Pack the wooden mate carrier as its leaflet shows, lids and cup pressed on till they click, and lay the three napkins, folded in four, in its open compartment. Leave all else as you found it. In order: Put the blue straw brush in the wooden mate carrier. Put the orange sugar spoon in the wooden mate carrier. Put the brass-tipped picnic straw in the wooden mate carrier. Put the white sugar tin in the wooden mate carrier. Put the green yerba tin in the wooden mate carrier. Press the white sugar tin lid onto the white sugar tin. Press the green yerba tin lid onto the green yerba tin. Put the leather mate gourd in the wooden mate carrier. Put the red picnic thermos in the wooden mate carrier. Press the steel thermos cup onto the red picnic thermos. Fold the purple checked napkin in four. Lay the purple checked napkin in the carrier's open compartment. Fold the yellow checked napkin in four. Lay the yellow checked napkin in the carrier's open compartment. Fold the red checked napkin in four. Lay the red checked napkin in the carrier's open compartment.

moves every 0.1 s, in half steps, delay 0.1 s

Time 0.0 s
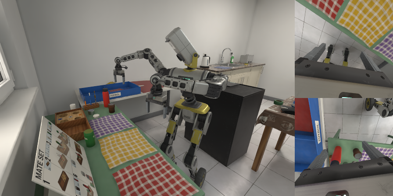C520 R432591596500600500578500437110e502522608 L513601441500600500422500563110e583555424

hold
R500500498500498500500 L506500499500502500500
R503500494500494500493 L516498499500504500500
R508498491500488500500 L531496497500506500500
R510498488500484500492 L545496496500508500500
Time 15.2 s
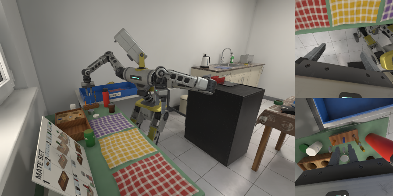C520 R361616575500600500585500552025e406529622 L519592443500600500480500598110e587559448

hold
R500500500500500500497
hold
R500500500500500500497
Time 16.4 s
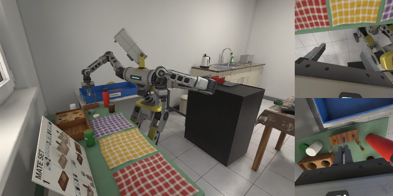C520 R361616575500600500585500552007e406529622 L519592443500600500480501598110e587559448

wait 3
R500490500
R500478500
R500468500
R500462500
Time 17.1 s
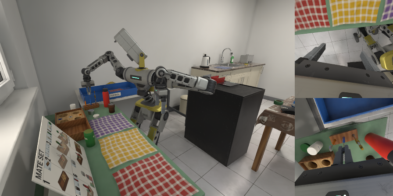C520 R361612575500600500585500552007e408528622 L519592443500600500480501598110e587559448

R500460500e513498506
R498460500
R498462498
R500464490
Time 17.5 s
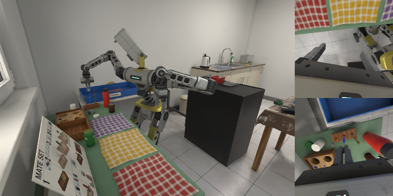C520 R361604575500600500585500552007e410527623 L519592443500600500480501598110e587559448

R498468477
R496476463
R494486442
R490492427
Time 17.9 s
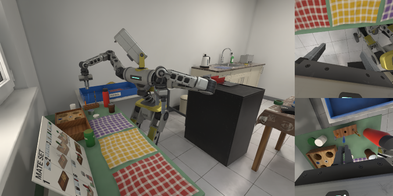C520 R360598567500600500585500552007e406527620 L519592443500600499480501598110e587559448

R483496420
R477498419
R472500426
R470500438
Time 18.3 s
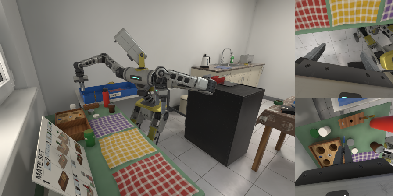C520 R356597550500600501585499552007e391535612 L519592443500600499480501598110e587559448

R469498444
R467498442e471476442
R468500438
R465500431
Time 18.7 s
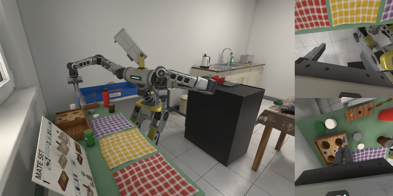C520 R349597538500600501586499552007e384533599 L519592443500600499480501598110e587559448

R460500426
R457500422
R457500420
R459498420
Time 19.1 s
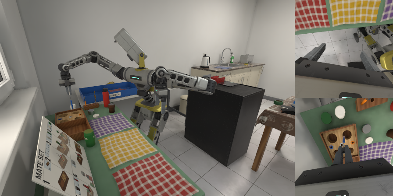C520 R340597521500600501585499552007e380527579 L519592443500600499480501598110e587559448

R459498422
R460500426
R463502433
R471506446
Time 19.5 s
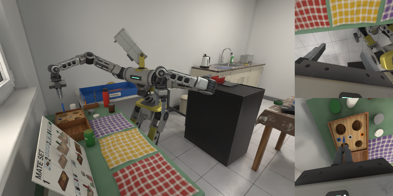C520 R332597507500600500585499552007e378528563 L519592443500600499480501598110e587559448

R478510460
R486518475
R494526489
R497528495
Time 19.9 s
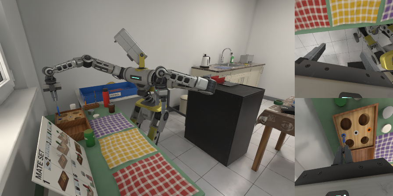C520 R328601499500600500585500552007e377534550 L519592442500600499480501598110e587559448

R498526500
R500516500
hold
hold
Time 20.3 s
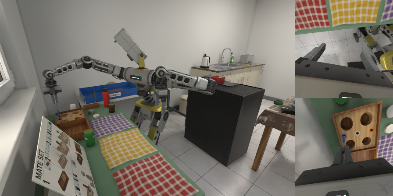C520 R328605499500600500585500552007e377535550 L519592443500600500480501598110e587559448

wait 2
R500506502
R500510502
R502516500
R502520500
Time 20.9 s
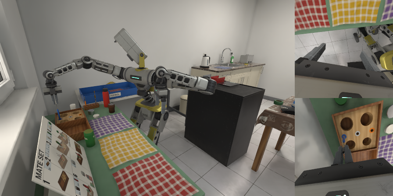C520 R328606499500600500585500552007e376535550 L519592443500600500480501598110e587559448

R500522500
R500522500
R500522500
R500524500e493516503
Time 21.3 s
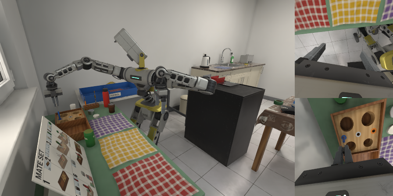C520 R328611499500600500585500552007e376537550 L519592443500600500480500598110e587559448

R500522500
R500518500
R500510500
hold
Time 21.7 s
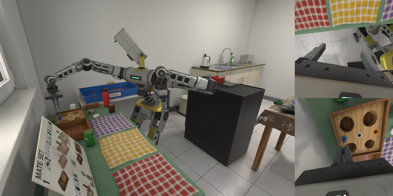C520 R328615499500600500585500552007e375540550 L519592443500600500480500598110e587559448

hold
R500498500500500500521
hold
hold
hold
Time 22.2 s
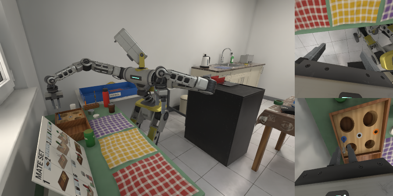C520 R328615499500600500585500552028e375540550 L519592443500600500480500598110e587559448

hold
hold
R500490500
R500478500
